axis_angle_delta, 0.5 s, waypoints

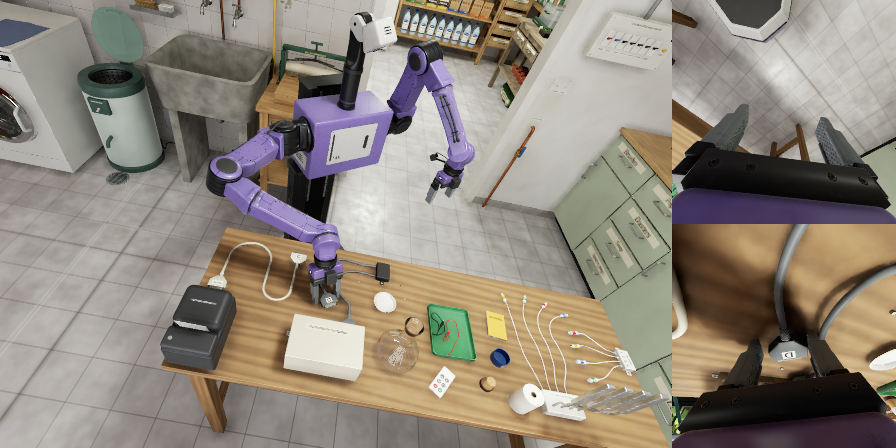R 543 -301 857, 34 -3 -94, 10 100 0, 62. L 390 274 965, 0 0 -100, 0 100 0, 94. Base. Camera 980 -683 1790, -54 44 -72, 49 86 16

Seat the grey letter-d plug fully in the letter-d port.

right position: 1.2 0.0 0.0; rotation: 0.15 -0.43 -0.89 0.6; gripper: 6.2
left position: 0.0 0.1 0.0; rotation: -0.92 0.38 0.09 0.1
base: 0.0 0.0 0.0
